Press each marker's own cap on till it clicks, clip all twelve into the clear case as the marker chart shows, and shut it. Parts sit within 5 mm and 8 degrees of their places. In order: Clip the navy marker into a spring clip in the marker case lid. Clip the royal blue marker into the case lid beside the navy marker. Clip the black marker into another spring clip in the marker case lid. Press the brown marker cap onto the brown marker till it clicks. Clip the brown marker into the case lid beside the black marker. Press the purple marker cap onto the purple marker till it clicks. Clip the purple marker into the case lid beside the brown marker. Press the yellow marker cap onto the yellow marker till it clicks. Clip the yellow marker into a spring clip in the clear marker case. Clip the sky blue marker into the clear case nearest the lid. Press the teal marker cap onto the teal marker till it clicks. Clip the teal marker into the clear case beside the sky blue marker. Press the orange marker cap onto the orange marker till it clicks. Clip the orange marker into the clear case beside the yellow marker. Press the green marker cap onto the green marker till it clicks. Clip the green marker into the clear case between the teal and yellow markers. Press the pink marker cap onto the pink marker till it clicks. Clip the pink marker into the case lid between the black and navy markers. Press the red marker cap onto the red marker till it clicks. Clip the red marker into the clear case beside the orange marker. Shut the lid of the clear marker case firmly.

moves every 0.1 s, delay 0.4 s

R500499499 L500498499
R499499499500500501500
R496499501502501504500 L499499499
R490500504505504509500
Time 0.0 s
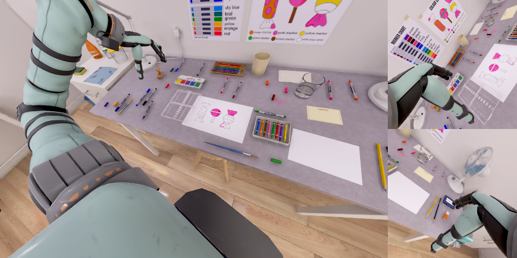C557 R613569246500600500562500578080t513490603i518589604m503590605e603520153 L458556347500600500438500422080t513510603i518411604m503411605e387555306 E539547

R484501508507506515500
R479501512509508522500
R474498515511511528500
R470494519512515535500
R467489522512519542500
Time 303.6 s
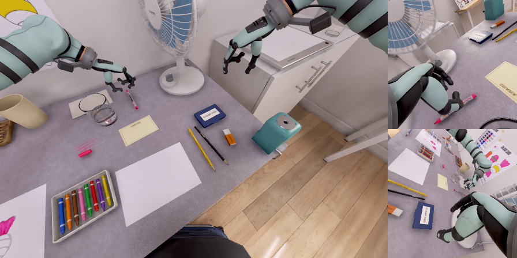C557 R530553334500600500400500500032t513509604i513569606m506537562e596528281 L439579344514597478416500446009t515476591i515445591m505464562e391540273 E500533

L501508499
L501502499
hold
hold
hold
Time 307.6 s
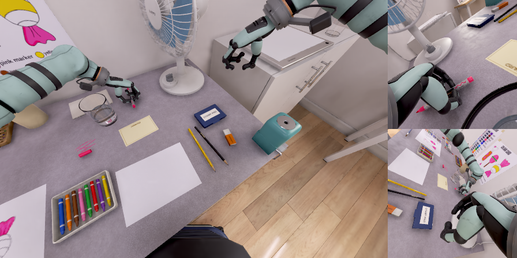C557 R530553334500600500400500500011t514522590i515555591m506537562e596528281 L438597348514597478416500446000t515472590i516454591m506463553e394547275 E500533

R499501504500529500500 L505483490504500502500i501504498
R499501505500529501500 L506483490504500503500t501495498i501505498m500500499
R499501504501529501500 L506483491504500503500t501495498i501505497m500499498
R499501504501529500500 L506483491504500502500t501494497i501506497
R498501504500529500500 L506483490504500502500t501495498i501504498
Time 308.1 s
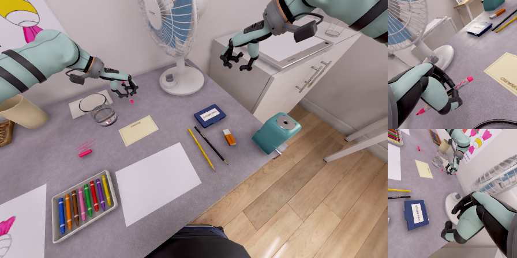C557 R529554336501600500410501543010t514523590i515556591m506537562e601525277 L440585344510598484416500446001t515472590i516454592m506463555e389541271 E500533

R498501504500529500500e489486503 L506484490504500502500
R499501504500529500500e486485504 L506483491503500503500t501496498i501503498e500497500
R499501504500529500500 L506483491503500503500t501498499i500502499m500501501e500489498
R499502504500530500500 L506484490504500502500
R499500503501525500500 L505484492504500502500m500501502
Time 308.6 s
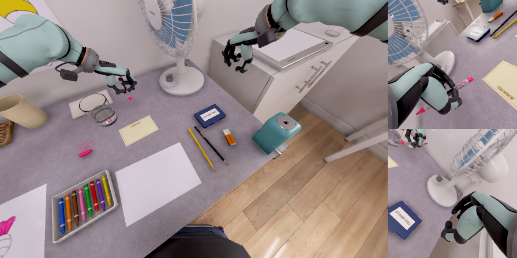C557 R528556340500600500446500584010t514523590i515556591m506537562e600519275 L443577339505600492416500446001t515472590i516455592m506462553e385536267 E500533

R500499501501513500500 L502492495t500497499
L501497498
hold
hold
hold
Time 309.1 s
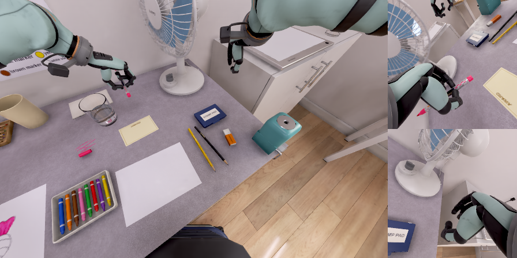C557 R528557342500600500497500600010t514523590i515556591m506537562e592511277 L446568335500600500416500445001t515472590i516454592m506463554e384530264 E500533

hold
R500498498
R500498498
hold
hold
B498499500
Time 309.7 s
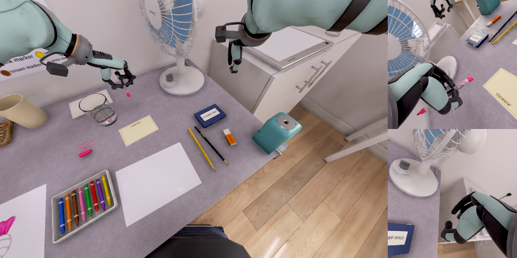C557 R528557342500600500500500600010t514523590i515556591m506537562e591511277 L446568335500600500416500446001t515472590i516454592m506463555e384530264 E500533

B489493500
B476484500
B465478500
B462476500
B467479500
B479486500
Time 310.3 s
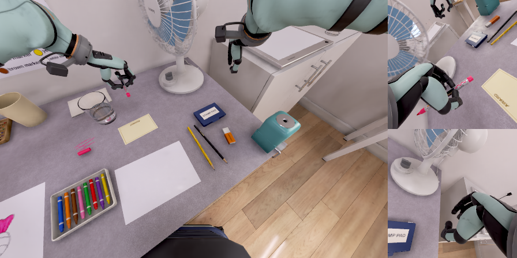C557 R528557342501600499500501600010t514523590i515556591m506537562e592510277 L447569334501600499416500446001t515472590i516454592m506463555e384529263 E500533

B492496502
B498505509
B498512522
B495518536
B492524548
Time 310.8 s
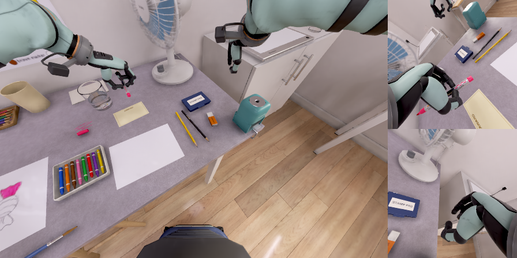C556 R527557343500600501500499600010t514523590i515556591m506537562e590511280 L446568336500600500416500445001t515472590i516454592m506463555e383531267 E500533

B489529558
B488533565
R499499500 B487536570
B487536572
B487535571
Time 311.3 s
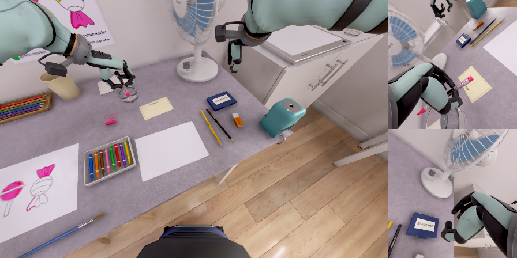C557 R527557342500600500500500600010t514523590i515556591m506537562e594510276 L446568335500600500416500445001t515472590i516454592m506463555e387530267 E500533

B488533567
B490530560
B491526551
B493520540
B496514528
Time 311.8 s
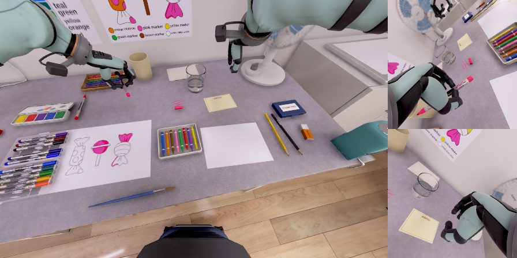C557 R528557342501600500500500600010t514523590i515556591m506537562e592510277 L446568335500600500416500445001t515472590i516454592m506463555e384530263 E500533

B498507514
hold
hold
hold
hold
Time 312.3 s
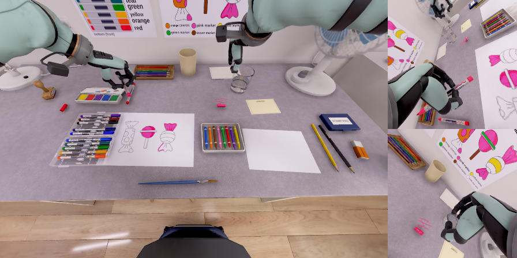C557 R528557342501600500500500600010t514523590i515556591m506537562e593511278 L447568335501600500416500446001t515472590i516454592m506463555e385530264 E500533

R498522498
R498547498
R499556498
R499552498
R499530498
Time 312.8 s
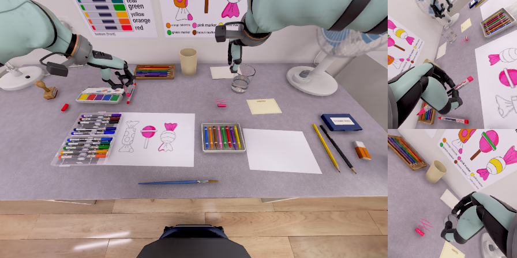C557 R527558342500600500500500600010t514523590i515556591m506537562e591510278 L446568335500600500416500445001t515472590i516454592m506463555e384530264 E500533

R500508498
hold
hold
hold
hold
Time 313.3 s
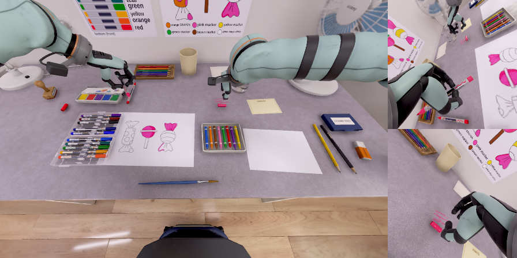C557 R526582342500600500500500600010t514523590i515556591m506537562e591522282 L446568335500600500416500445001t515472590i516454592m506463555e384530264 E500533

hold
R500498499
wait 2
R501499500
hold
R501509499
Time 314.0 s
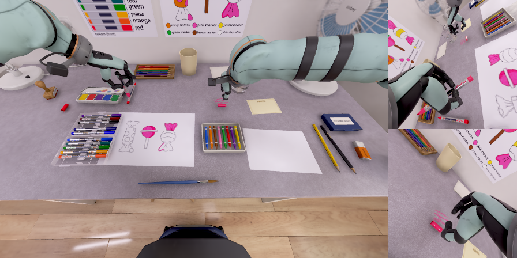C557 R527582342500600500500500600010t514523590i515556591m506537562e591522282 L446568335500600500416500446001t515472590i516454592m506463555e384530264 E500533

R501528499
R501536499500499500500
R501530499e496517506
R500520499e496511504 L501498499
R500512499
R500504499
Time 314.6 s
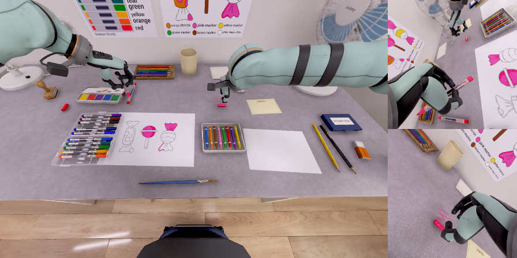C557 R527588342500600500500500600010t514523590i515556591m506537562e591525283 L446568335500600500416500446001t515472590i516454592m506463555e384530264 E500533

R501501498
hold
hold
Rt500502500i500498501
Rt500504500i500496501
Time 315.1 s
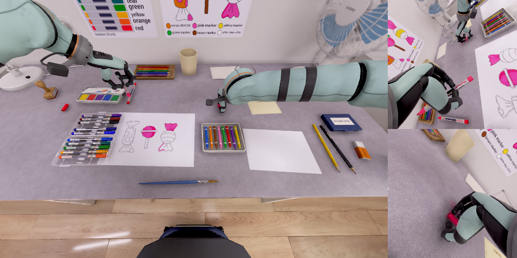C557 R527599342500600500499500600010t514523590i515556591m506537562e590531285 L446568335500600500416500446001t515472590i516454592m506463555e384530264 E500533

hold
Rt500503500i500496500
Rt500502500i500495500
Rt500502500
Ri500496501
Rt500499500i500499500
